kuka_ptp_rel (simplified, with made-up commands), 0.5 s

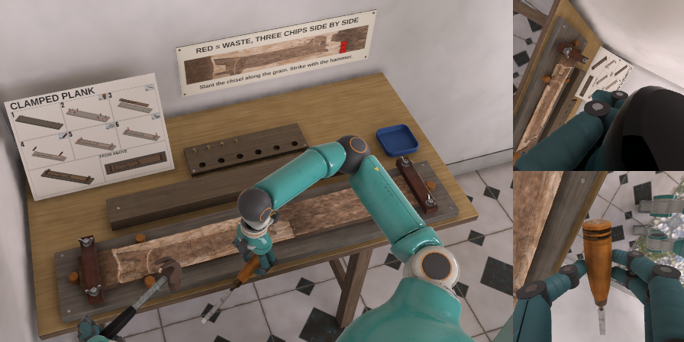R joints 129 52 -69 106 107 -98 -96, 446 -45 134, 1 0 -100, -100 -1 -1, 24, tips 0 -20 145, 12 21 146, -12 21 147. L joints 70 138 -32 122 -52 20 23, 535 338 288, 84 -29 -46, 52 19 83, 0, tips 0 2 139, 12 34 63, -12 33 63. Torso joints 334. Base. Camera -37 527 1376, 41 -49 -77, -77 -64 0

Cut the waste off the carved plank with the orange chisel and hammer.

R: PTP_REL {A1 0.22, A2 0.08, A3 0.13, A4 0.59, A5 0.17, A6 -0.01, A7 0.59}
R: GRIP(9.3)
L: PTP_REL {A1 1.26, A2 0.41, A3 -0.94, A4 0.50, A5 0.35, A6 0.09, A7 -0.34}
L: SET_middle({middle_x 0.0, middle_y 0.5, middle_z -1.0})
SET_base({forward -15.3, left -0.5, turn_left 1.57})
